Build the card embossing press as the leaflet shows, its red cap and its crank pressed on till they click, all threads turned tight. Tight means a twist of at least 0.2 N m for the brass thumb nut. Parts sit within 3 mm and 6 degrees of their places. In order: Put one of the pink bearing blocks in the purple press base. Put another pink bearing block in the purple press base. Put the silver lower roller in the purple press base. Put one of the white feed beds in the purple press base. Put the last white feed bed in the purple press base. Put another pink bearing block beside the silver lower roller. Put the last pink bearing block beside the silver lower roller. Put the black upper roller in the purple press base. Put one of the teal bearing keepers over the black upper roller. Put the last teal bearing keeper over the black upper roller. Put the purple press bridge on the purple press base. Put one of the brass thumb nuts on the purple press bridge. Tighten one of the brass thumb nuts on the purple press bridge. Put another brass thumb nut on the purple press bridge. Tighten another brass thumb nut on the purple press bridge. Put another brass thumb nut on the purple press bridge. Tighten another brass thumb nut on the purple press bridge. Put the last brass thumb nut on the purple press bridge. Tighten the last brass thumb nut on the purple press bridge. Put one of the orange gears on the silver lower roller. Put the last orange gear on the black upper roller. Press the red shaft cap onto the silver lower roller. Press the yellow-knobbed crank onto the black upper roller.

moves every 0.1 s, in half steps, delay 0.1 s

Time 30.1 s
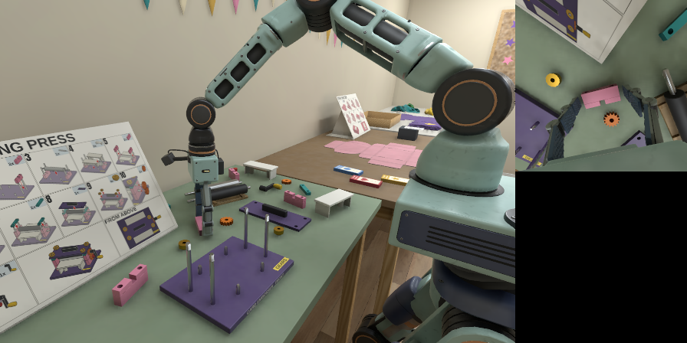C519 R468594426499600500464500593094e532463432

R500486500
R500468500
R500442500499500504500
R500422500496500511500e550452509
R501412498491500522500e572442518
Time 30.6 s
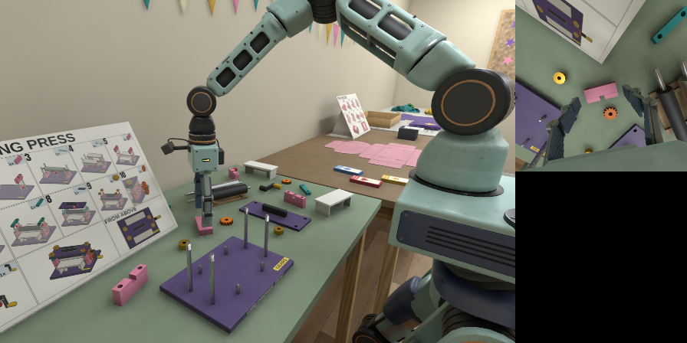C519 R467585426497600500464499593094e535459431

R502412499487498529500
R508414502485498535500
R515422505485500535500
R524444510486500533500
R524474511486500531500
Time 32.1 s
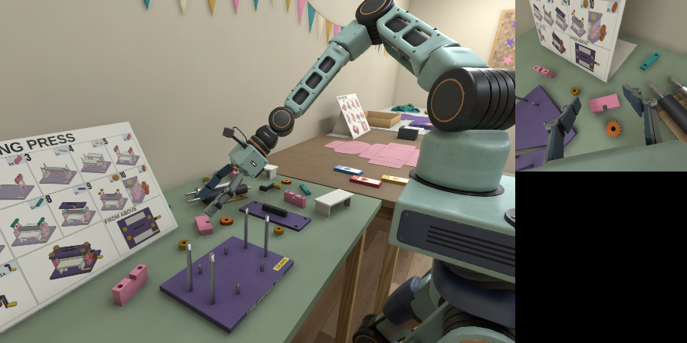C519 R470580427434571475464500593094e574467461

R500506500
R498514499
R499526498
R499534498
R499540498
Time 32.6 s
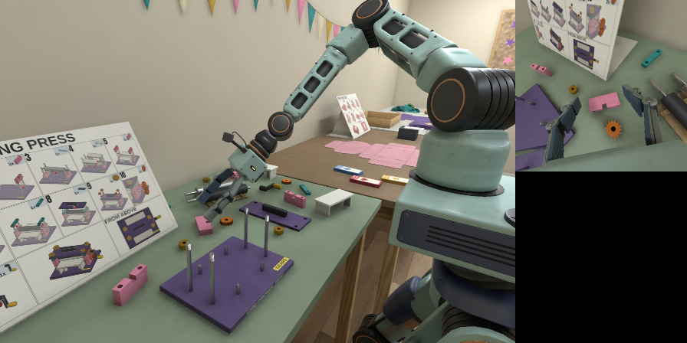C519 R470584426434571474464500593094e572468461

R499542498
R500532500500502500500
R500520500500502500460
R500510500500500500460
R500504500500500500460
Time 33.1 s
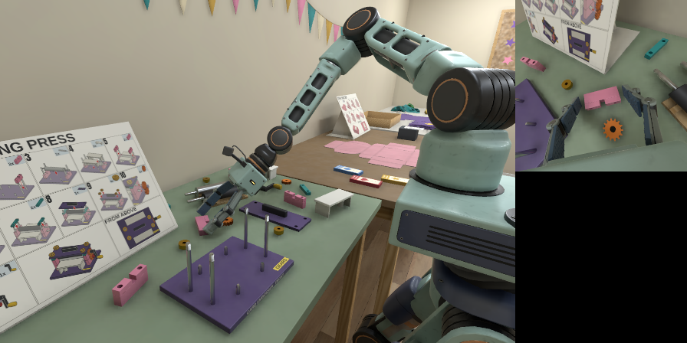C519 R470593426434570475464500593089e567474463

R500502500500500500460
R500500500500500500490
R500500500500500500490
R500500500500500500490
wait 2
R500490500
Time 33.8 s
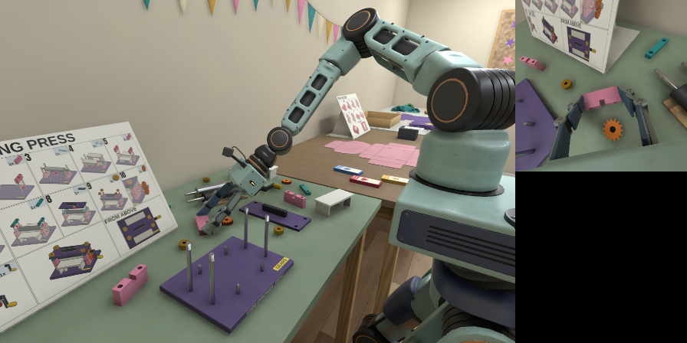C519 R470593426434570475464500593075e567475463

R502476501501502498500
R504464499502506494500
R506460495503510490500
R511464493505518483500
R517470493506526479500
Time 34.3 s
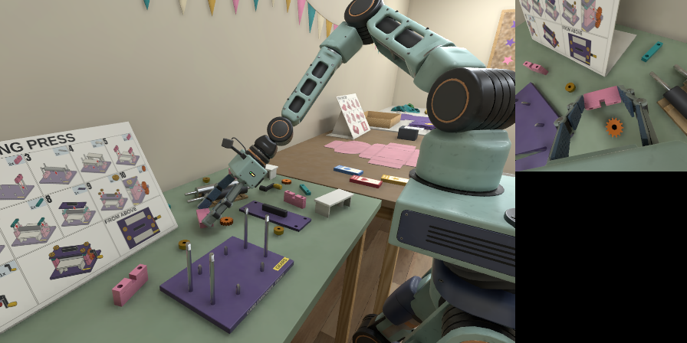C519 R470586426435573478468500595075e566464457

R519470493507530477500
R520470496506530475500
R520472496504530474500
R518474495501530475500
R518476495499530477500
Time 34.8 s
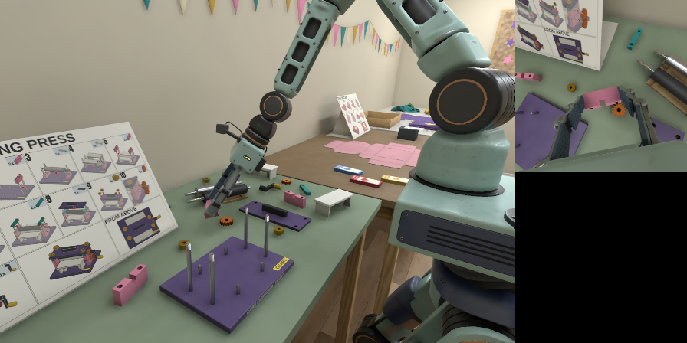C519 R476578424450586497494500600075e553440427

R516476495499532477500
R516478495498532479500
R517478493498532479500
R517480493496532480500
R517482491494532479500
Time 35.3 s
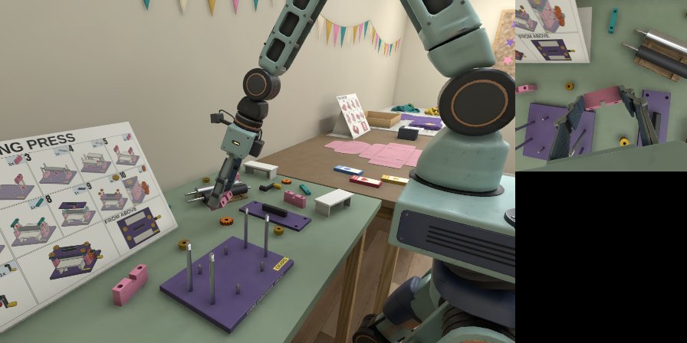C519 R481571423471595508527500596075e548432399

R517482493493532481500
R516484490493532481500
R516484490491532483500
R514484490490532484500
R514484490488534484500
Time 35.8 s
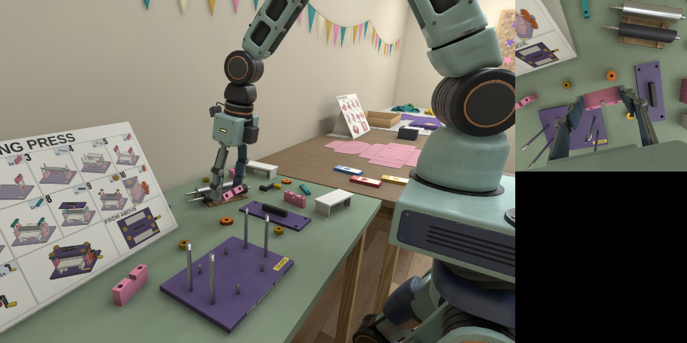C519 R485566420490599507555500584075e547431393

R514486488488534484500
R514488488488532486500
R515486486485532487500
R515486486485534489500
R515488486485534489500
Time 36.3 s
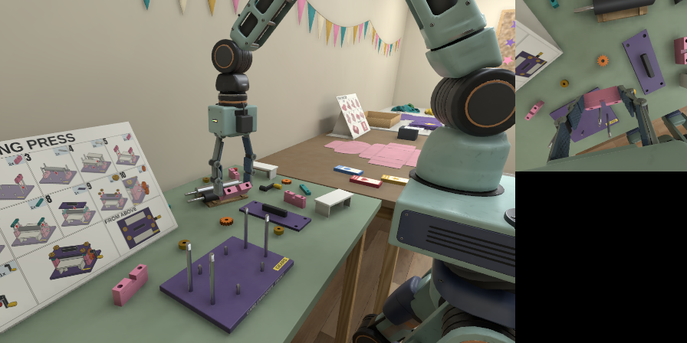C519 R488563417503600497576500565075e545432393

R515490486485532489500
R515490486482532490500
R515492486481534492500
R513492483483532493500
R513492483483534493500
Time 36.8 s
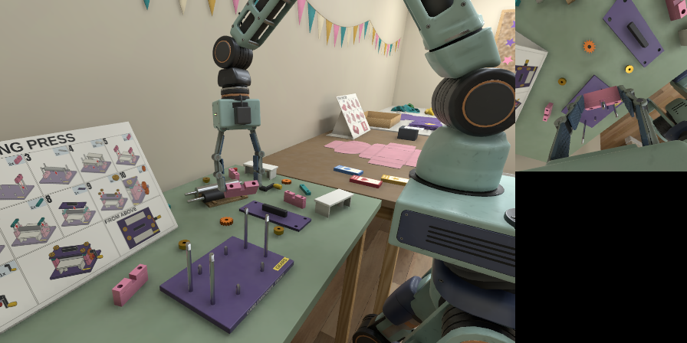C519 R493560413508598480592500538075e545433396

R513492483481532494500
R515492484480534496500
R515494484480532498500
R516494482480532498500
R516494482479532500500
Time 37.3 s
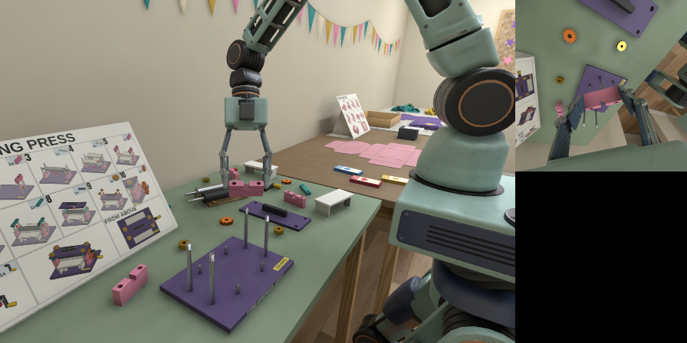C519 R496558408503592462600500508075e547432400

R514496481481532500500
R513498483480532502500
R516500482480534504500
R516500482480532504500
R516502482482532505500
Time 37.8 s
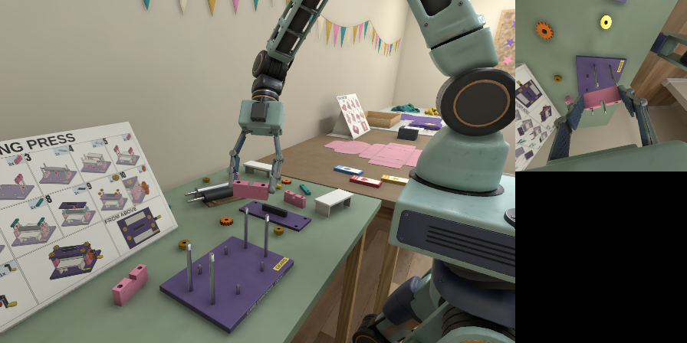C519 R500557403487584447597500477075e552431404

R515506486481532507500
R514508488483530507500
R511508491486524506500
R509506492490518505500
R506504495495510503500
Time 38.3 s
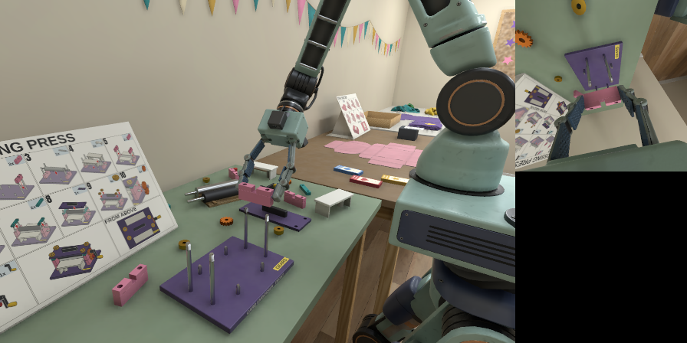C519 R504559399466573440587500451075e556430409

R502502499498504501500
hold
hold
hold
hold
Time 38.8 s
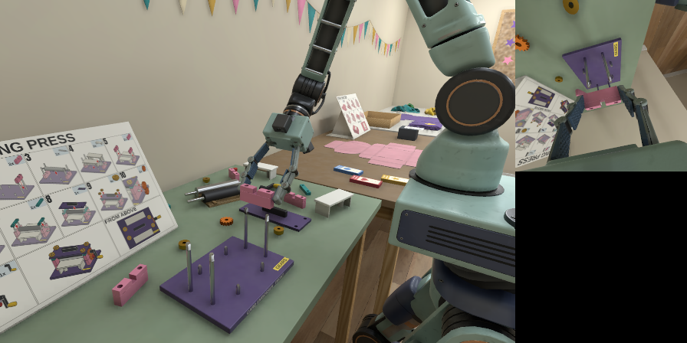C519 R505559399462571440585500447075e556431410

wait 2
R501504498500502500500
R501510498
R500516500
R500518500
R500520500
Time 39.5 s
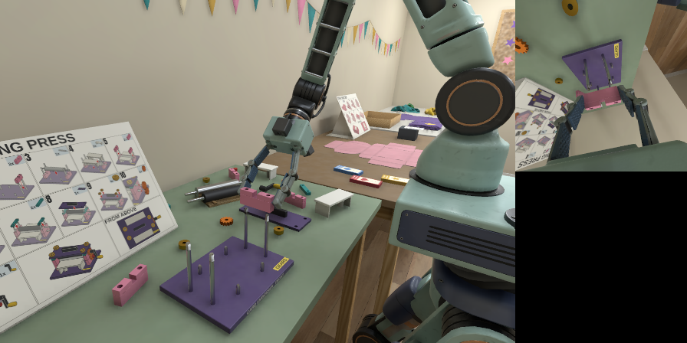C519 R505562399462571441584500446075e555431411

R500518500
R499512504
R498504506
R498500506
hold
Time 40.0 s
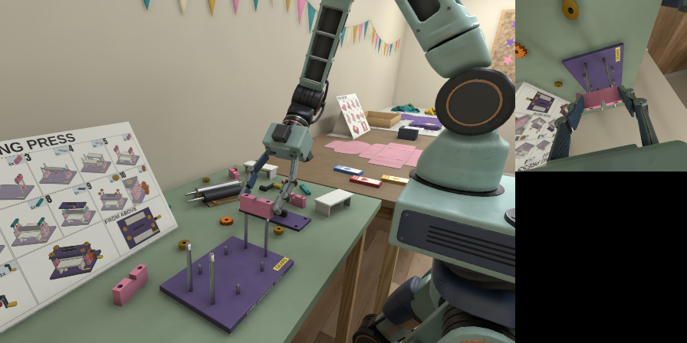C519 R505565399462571440584499446075e552434414

hold
R500506500
R501512496
R501514496
R501516498
R500526500
R500544500
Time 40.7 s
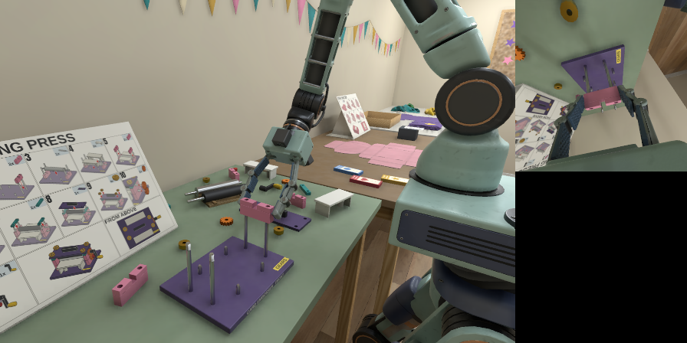C519 R505567398462570440584500446075e551435415

R500574500
R498576499
R500572500
R498562499
R500542500
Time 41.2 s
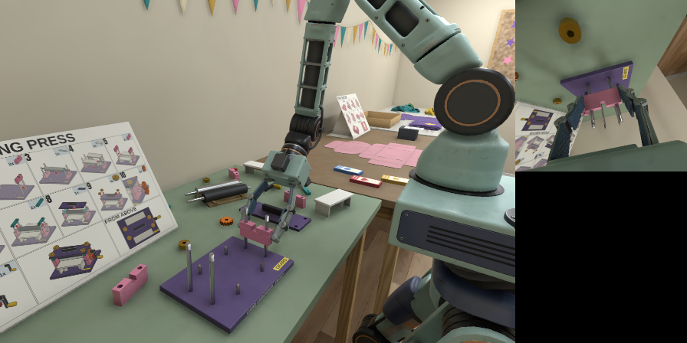C519 R505584398462571440584499446075e541448425

R500524500
hold
hold
hold
hold
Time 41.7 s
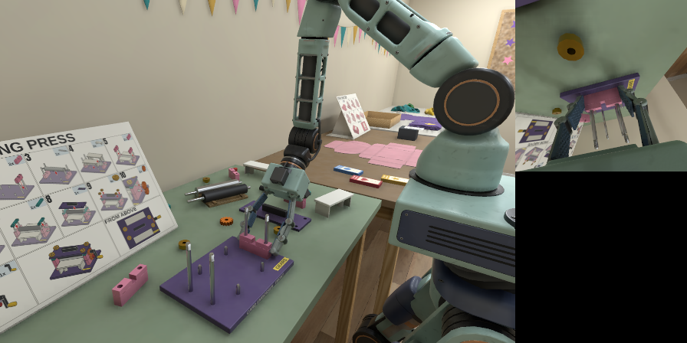C519 R505590398462571440584500446075e538453428

R500504500
R500508500
hold
hold
R500506500502500501514
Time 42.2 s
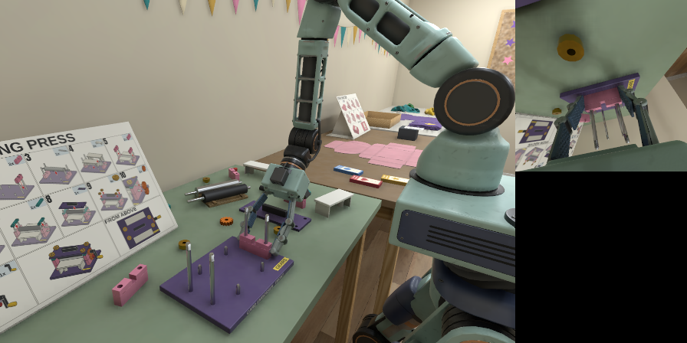C519 R505590398462570440584499446075e538453428

hold
hold
R500504500
hold
hold
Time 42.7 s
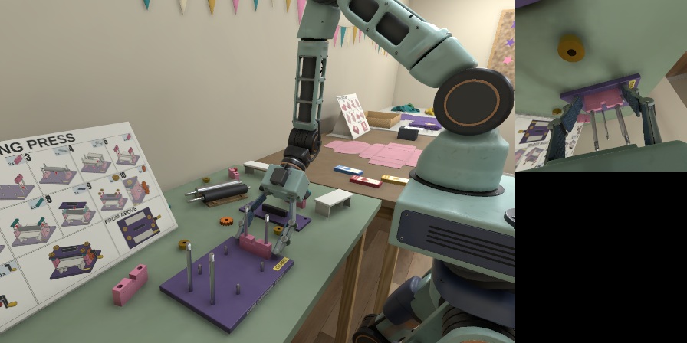C519 R505591398462571440584500446089e538454429

R500488500
R500470500
R501440498
R502420499
R502406499
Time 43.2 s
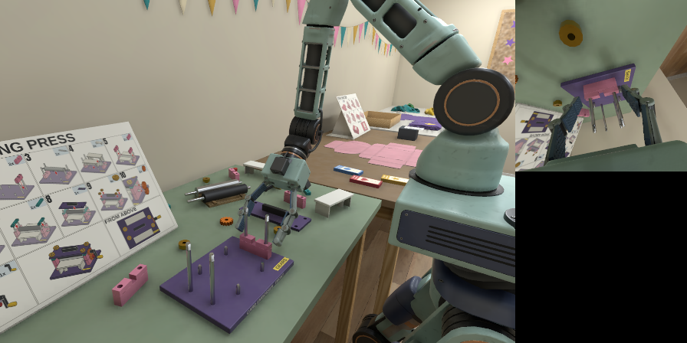C519 R505581398462571441584500446089e541448425

R499406504501498498460
R493424529506490495460
R487448563511482493460
R481476588516478490460e489502488
R478494606522474490468
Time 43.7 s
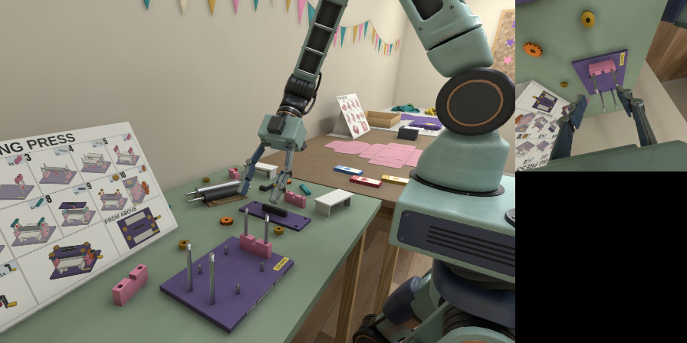C519 R503562407469576442588500453061e553433412

R476504612524472491500
R476508612524472491500
R476510612525472493500
R476512612526474496500
R477514610526474497500
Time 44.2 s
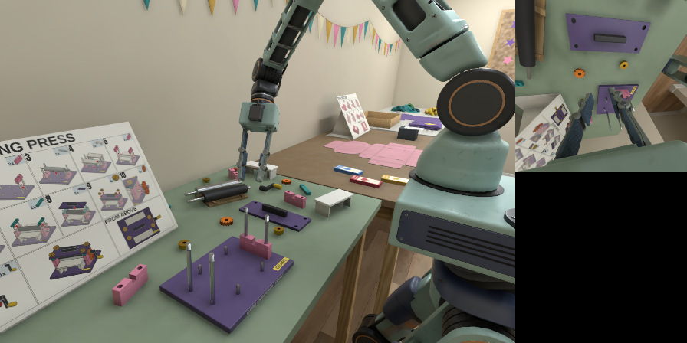C519 R497563438490589455597499477036e544440416

R476514612526472497500
R476514614528472498500
R477516610527474500500
R476516612529474502500
R476518612528474504500
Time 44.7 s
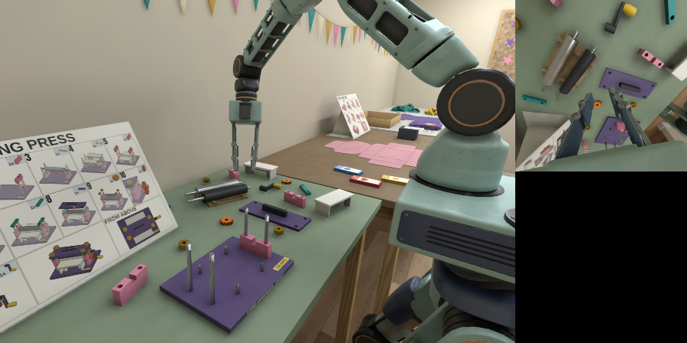C519 R492566468502597476600499503036e535451422

R474518611528472504500
R474520611527472506500
R474522613527472508500
R476524612527472508500
R476526606524474510500
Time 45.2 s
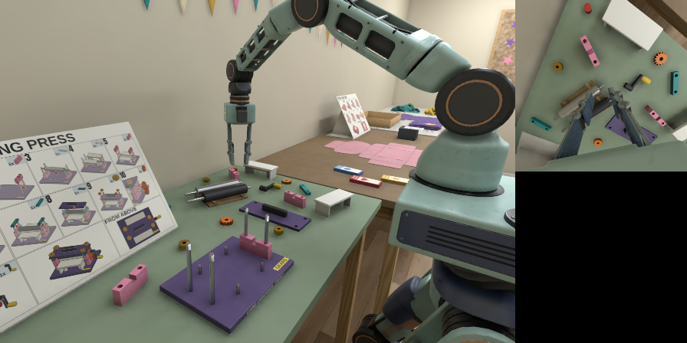C519 R485571498501600500596499528036e531463431

R477526597522476511500
R484524573518482510500
R490520545513488506500
R494510521507494504500
hold
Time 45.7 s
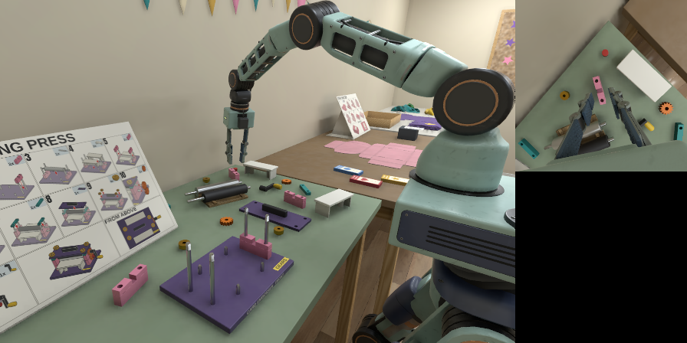C519 R481577517494599515590499544036e531474439

hold
hold
hold
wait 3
R500502500
hold
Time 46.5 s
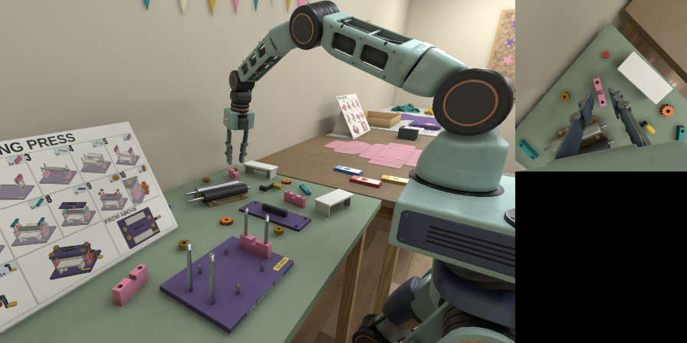C519 R481577518493598516590500544036e531474439

hold
hold
R499506498
R497512497
R495518496
R492522498
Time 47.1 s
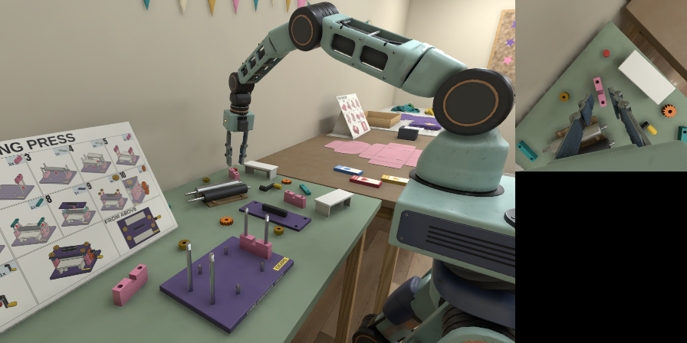C519 R481579517493599516590500544036e531474439

R494534498
R498544499
R500540500
R500528500500500500464
R500516500
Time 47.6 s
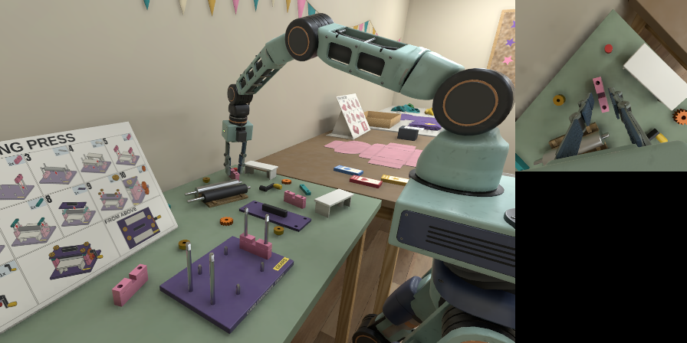C519 R480589517493599515590500544036e530480440

hold
hold
R500500500
hold
hold
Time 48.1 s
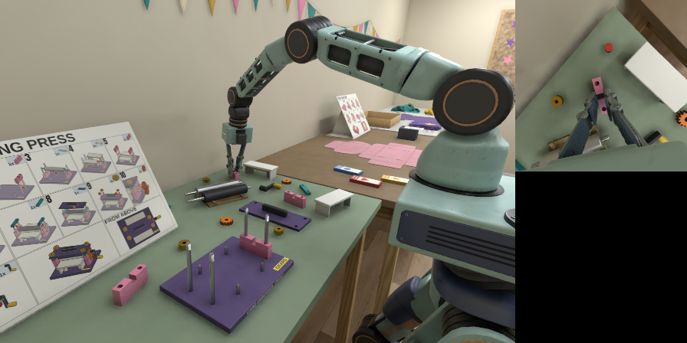C519 R480590517493599515590500544015e529481441

R500488500
R501474498
R499452489500498500500
R497436474500496500500
R496432444500494500500
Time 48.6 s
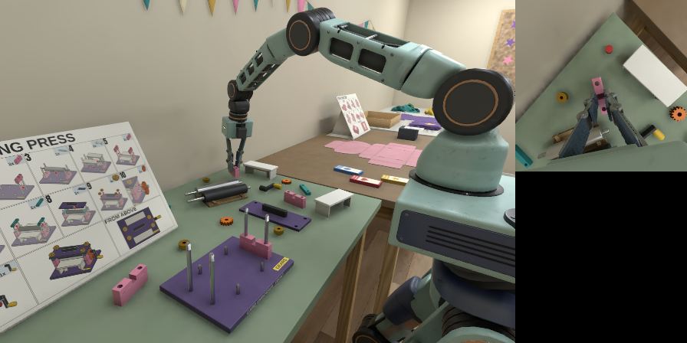C519 R480583515492598516589500545015e530477439

R496438417500490500500e503416436
R496444398498488499500
R497452394499490498500
R499462395499490498500
R500468391499490498500
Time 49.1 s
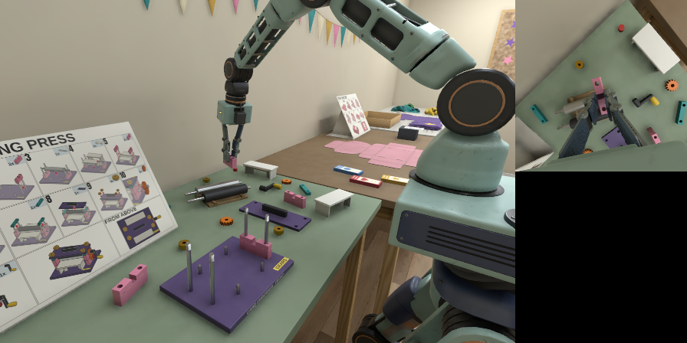C519 R478567492491598515585500553015e532455423

R500474389498490499500
R500480389498490499500
R502484385497488497500
R503488386499488498500
R505492387498490499500
